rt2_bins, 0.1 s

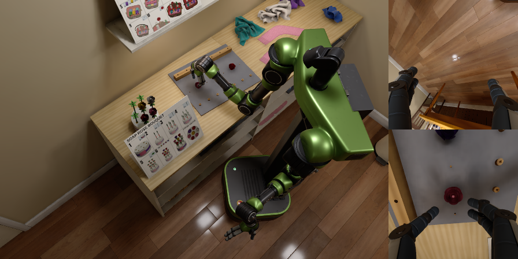R 426 -518 911, 0 0 -100, -50 86 0, 53, tips 0 -36 145, 12 35 147, -12 34 146. L 282 427 804, 33 34 -88, -94 6 -33, 126, tips 0 75 145, 12 -74 147, -12 -74 147. Base. Camera 546 596 2367, -4 -46 -88, -100 8 1

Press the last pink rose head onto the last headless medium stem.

0 128 128 128 128 128 128 146 128 128 128 128 128 128 128 128 128 128 128 128 128 128 128 0 128 128 128 128 128 128 128 128 128 128 128 128
